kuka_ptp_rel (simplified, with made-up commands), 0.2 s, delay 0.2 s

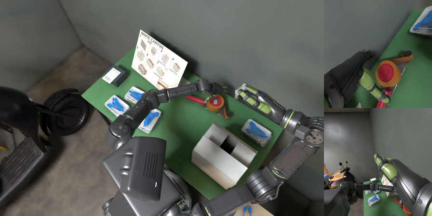R joints 92 14 -14 68 117 -98 24, 393 -63 669, -61 57 -55, 40 82 42, 0, tips 65 95 80, 23 80 105, 5 84 111, -14 78 106, -32 68 91. L joints 57 26 -51 69 40 -63 21, 657 187 113, 1 3 -100, -98 19 0, 96, tips 15 28 114, 21 -122 114, 4 -122 116, -13 -122 111, -29 -119 91. Torso joints 450. Base. Camera 42 -196 1311, 23 40 -89, 79 -61 -7

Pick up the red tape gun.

L: PTP_REL {A1 -0.01, A2 -0.08, A3 0.01, A4 -0.23, A5 0.00, A6 0.13, A7 -0.12}
